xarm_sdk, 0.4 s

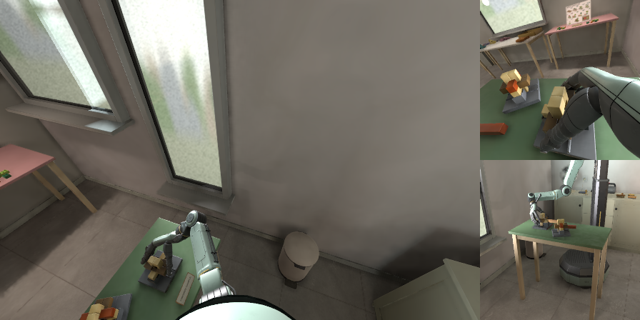R 426 339 838, -69 27 -67, 41 91 -6, 115, tips 20 -13 147, 27 125 149, 5 126 150, -16 126 145. Base. Head -4 40. Camera 115 -5 1683, 76 -5 -64, -6 -100 0
arm.set_servo_cartesian([425.8, 338.8, 837.7, -175.3, -47.4, 152.5])
arm.set_gripper_position(850)
arm.move_thumb(19.7, -13.1, 147.4)
arm.move_index(27.3, 125.3, 149.0)
arm.move_middle(5.2, 125.7, 149.6)
arm.move_ring(-16.4, 126.0, 145.1)
base.move(0.0, 0.0, 0.0)
head.move(-3.6, 40.0)

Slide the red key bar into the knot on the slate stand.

arm.set_servo_cartesian([425.8, 338.9, 852.6, -175.3, -47.4, 152.5])
arm.move_thumb(19.8, -13.3, 147.9)
arm.move_index(27.3, 125.2, 149.5)
arm.move_middle(4.8, 126.1, 149.9)
arm.move_ring(-16.7, 126.4, 145.4)
head.move(-3.6, 40.2)
